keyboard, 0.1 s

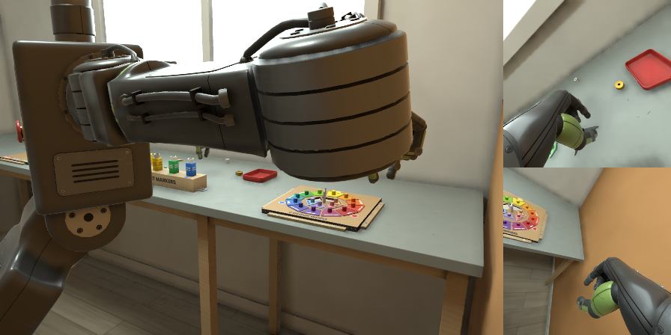R 212 150 589, 1 100 0, 87 -1 50, 13, tips 15 27 124, 15 67 125, 7 44 74, -10 40 66, -22 39 60. L -183 280 1381, 0 100 -1, -39 -1 -92, 13, tips 15 -27 124, 15 -66 126, 7 -43 74, -10 -40 66, -22 -39 60. Base. Camera 372, 0 23 97, 100 0 0

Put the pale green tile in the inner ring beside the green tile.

R> x1 L> a23 w19 e1 x1
